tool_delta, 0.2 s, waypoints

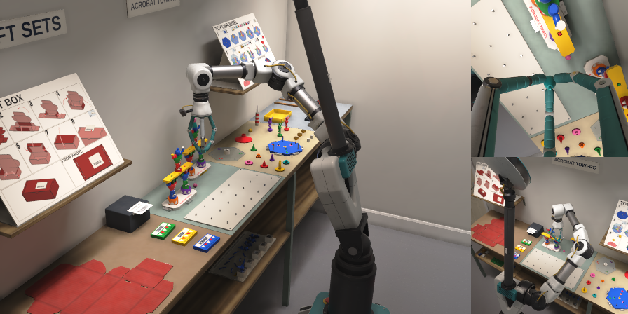R -127 822 1935, 1 100 0, -10 0 100, 16, tips 0 -13 199, 12 7 199, -14 8 199. Camera 1002, 0 40 91, 100 0 0

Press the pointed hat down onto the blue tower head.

R580452441499501497486t500506498i491495497m508495497
